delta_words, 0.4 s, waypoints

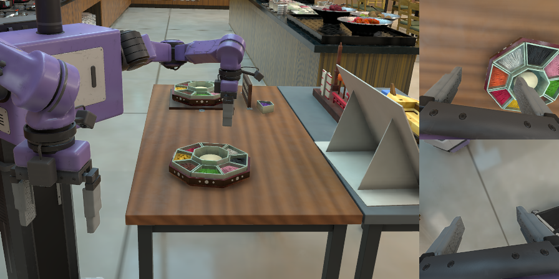R -215 385 609, 0 100 0, 99 0 -14, 94. L 73 482 1373, 0 100 0, -9 0 -100, 94. Base. Camera 1413, 1 38 93, 100 -3 0

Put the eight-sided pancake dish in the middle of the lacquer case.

R right 0 tipaway 0 L right 18 up 19 away 87 B500500500
